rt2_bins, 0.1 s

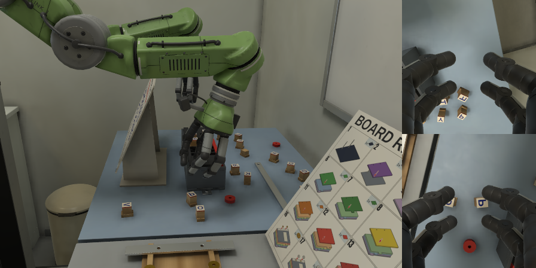R 471 -229 110, -36 -9 -93, -29 96 2, 28, tips 18 -22 147, 18 22 146, -18 22 147, -18 -22 147. L 487 242 130, 0 0 -100, 33 94 0, 28, tips 18 22 147, 18 -22 147, -18 -22 146, -18 22 147. Base. Camera 405 -883 434, 11 93 -36, 99 -11 2

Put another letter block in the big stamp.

0 126 121 117 128 129 116 199 128 128 128 128 128 128 128 128 128 128 128 128 128 128 128 128 128 128 198 128 128 128 128 128 128 128 128 128 128 128 128 128 128 128
